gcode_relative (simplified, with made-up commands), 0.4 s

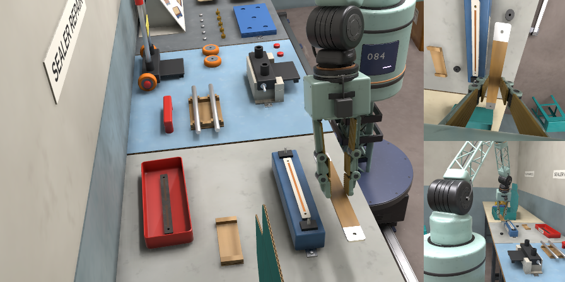R 820 -347 923, 30 -1 -95, 1 100 0, 35. Camera 1639 -638 1684, -80 3 -59, 9 99 -8

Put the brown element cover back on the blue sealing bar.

G91 G1 X-59.6 Y-53.5 Z-1.9 A0.0 B0.0 C0.0 S23.8
